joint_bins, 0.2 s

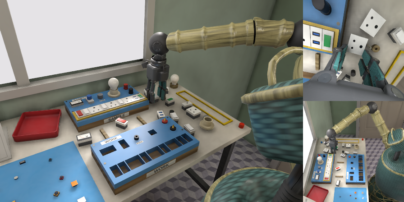R joints 145 17 54 98 -39 -76 43, 659 32 53, 0 0 -100, 22 -97 0, 43. Torso joints 222. Camera -81 334 509, 80 -30 -52, -32 -94 5

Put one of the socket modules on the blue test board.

132 127 130 122 132 120 125 79 128
